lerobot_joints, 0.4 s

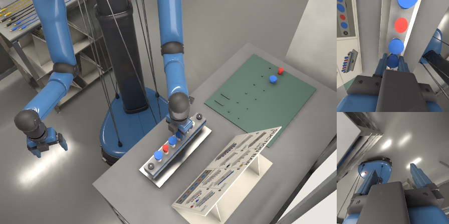R joints 24 9 105 0 -114 -24, 445 -377 145, 0 0 -100, 0 -100 0, 94. L joints -12 15 93 0 -108 -46, 514 124 128, 0 0 -100, -85 -53 0, 32. Torso joints 743. Base. Camera 1078 -38 1207, -53 12 -84, 27 96 -4
{"right_j1.pos": 24.0, "right_j2.pos": 8.9, "right_j3.pos": 104.7, "right_j4.pos": 0.1, "right_j5.pos": -113.5, "right_j6.pos": -23.9, "right_grip.pos": 100, "left_j1.pos": -11.8, "left_j2.pos": 15.2, "left_j3.pos": 93.1, "left_j4.pos": 0.2, "left_j5.pos": -108.3, "left_j6.pos": -46.0, "left_grip.pos": 34, "t1.pos": 743.2, "forward.pos": 0.0, "left.pos": 0.0, "turn_left.pos": 0.0}

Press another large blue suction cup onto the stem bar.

{"right_j1.pos": 23.8, "right_j2.pos": 9.2, "right_j3.pos": 104.2, "right_j4.pos": 0.0, "right_j5.pos": -113.4, "right_j6.pos": -23.8, "right_grip.pos": 100, "left_j1.pos": -11.8, "left_j2.pos": 15.2, "left_j3.pos": 91.1, "left_j4.pos": 0.2, "left_j5.pos": -106.6, "left_j6.pos": -46.1, "left_grip.pos": 0, "t1.pos": 742.9, "forward.pos": 0.1, "left.pos": 0.1, "turn_left.pos": 0.0}
